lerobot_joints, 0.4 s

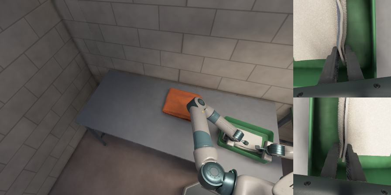R joints 76 33 -110 122 -131 76 9, 504 -128 34, 25 0 -97, 97 -1 25, 16. L joints 84 27 -119 121 51 -70 16, 507 107 34, 26 0 -97, -97 1 -26, 15. Torso joints 780. Base. Camera -134 386 1342, 48 33 -81, 44 -89 -10
{"right_j1.pos": 76.0, "right_j2.pos": 33.1, "right_j3.pos": -109.9, "right_j4.pos": 122.2, "right_j5.pos": -130.9, "right_j6.pos": 75.9, "right_j7.pos": 9.2, "right_grip.pos": 12, "left_j1.pos": 83.6, "left_j2.pos": 27.2, "left_j3.pos": -119.5, "left_j4.pos": 120.8, "left_j5.pos": 51.1, "left_j6.pos": -69.5, "left_j7.pos": 15.6, "left_grip.pos": 12, "t1.pos": 779.6, "forward.pos": 0.0, "left.pos": 0.0, "turn_left.pos": 0.0}

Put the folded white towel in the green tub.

{"right_j1.pos": 77.5, "right_j2.pos": 32.8, "right_j3.pos": -108.1, "right_j4.pos": 116.4, "right_j5.pos": -115.6, "right_j6.pos": 73.2, "right_j7.pos": 0.0, "right_grip.pos": 32, "left_j1.pos": 85.2, "left_j2.pos": 27.1, "left_j3.pos": -118.1, "left_j4.pos": 114.8, "left_j5.pos": 67.6, "left_j6.pos": -65.1, "left_j7.pos": 4.2, "left_grip.pos": 33, "t1.pos": 779.6, "forward.pos": 0.0, "left.pos": 0.0, "turn_left.pos": 0.0}
